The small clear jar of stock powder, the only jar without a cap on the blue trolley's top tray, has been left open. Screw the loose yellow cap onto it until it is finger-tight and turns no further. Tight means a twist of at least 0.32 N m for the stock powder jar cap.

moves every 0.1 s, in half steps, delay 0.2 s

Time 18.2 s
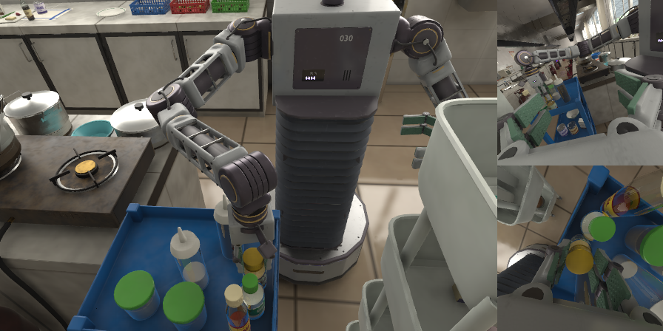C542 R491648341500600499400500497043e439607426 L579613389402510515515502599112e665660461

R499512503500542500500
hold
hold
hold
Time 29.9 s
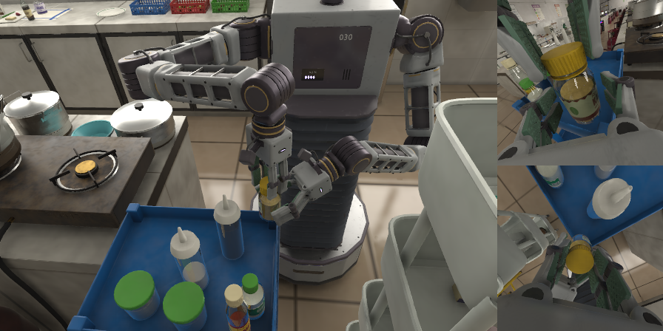C542 R501626375500600501440499580043e424587437 L501645374412530463460499592078e629669446

R502496496500498500500 L547484522502500492500
R505496478500492500500 L567482530505500482500
R506496453498484501500 L573484531510500475500
R501498432498476501500 L566490529514500467500
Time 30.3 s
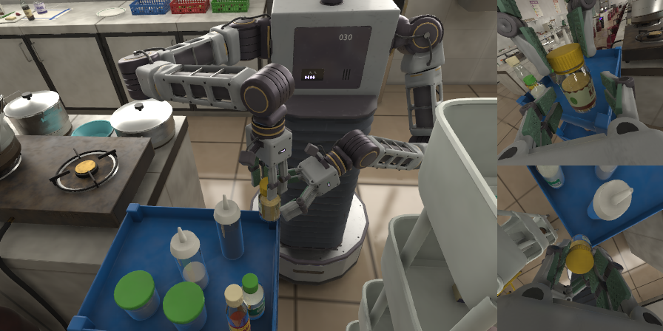C542 R501626374500600501439499579043e425587437 L507644377414534463460500592078e633668446

R493498419498470501500 L554498525517500463500
R479498416498466501500 L538504518515500464500
R467504419497466499500 L529504515514500470500
R460524431497468499500 L521502510511500476500
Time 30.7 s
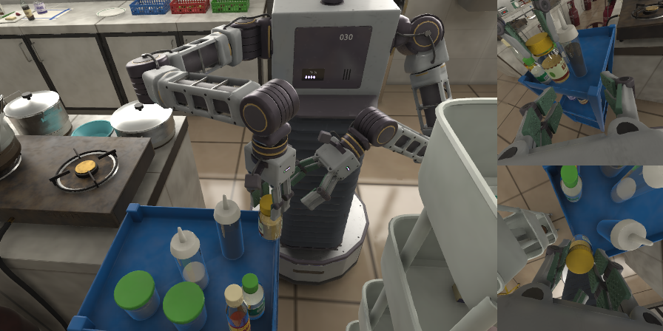C542 R500626358500600501425499566043e431587431 L520643382425557467460500592078e640663441

R461546447498470501500 L513502508508500483500
R474562471498476501500 L506500506503500491500
R487566487497484502500
R495560496498490501500
